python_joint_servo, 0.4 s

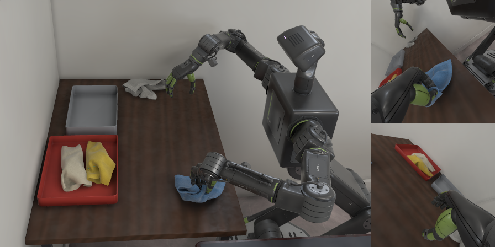R joints 102 71 -77 128 -98 81 -134, 415 -243 965, 1 -1 -100, 98 22 1, 69, tips 15 5 124, 21 89 125, 4 89 126, -13 90 121, -27 91 108. L joints 115 73 -113 112 130 -67 -58, 375 247 884, -1 -3 -100, -2 100 -3, 0, tips 15 -46 121, 17 -60 126, 4 -59 126, -12 -53 122, -28 -54 110. Torso joints 281. Base. Camera 633 1393 1935, -12 -82 -56, -99 11 6
right.servo_j([1.783, 1.233, -1.340, 2.227, -1.718, 1.413, -2.345])
right.gripper.move(0.069)
right.move_thumb(0.015, 0.005, 0.124)
right.move_index(0.021, 0.089, 0.125)
right.move_middle(0.004, 0.089, 0.126)
right.move_ring(-0.013, 0.090, 0.121)
right.move_little(-0.027, 0.091, 0.108)
left.servo_j([2.014, 1.276, -1.964, 1.950, 2.261, -1.163, -1.021])
left.gripper.move(0.000)
left.move_thumb(0.015, -0.046, 0.121)
left.move_index(0.017, -0.060, 0.126)
left.move_middle(0.004, -0.059, 0.126)
left.move_ring(-0.012, -0.053, 0.122)
left.move_little(-0.028, -0.054, 0.110)
torso.move(0.281)
base.move(0.000, 0.000, 0.000)

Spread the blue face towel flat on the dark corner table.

right.move_little(-0.028, 0.092, 0.108)
left.servo_j([2.045, 1.244, -1.999, 1.842, 2.221, -1.111, -0.900])
left.move_thumb(0.020, -0.070, 0.108)
left.move_index(0.020, -0.040, 0.118)
left.move_middle(0.005, -0.048, 0.120)
left.move_ring(-0.012, -0.053, 0.121)
left.move_little(-0.028, -0.055, 0.110)
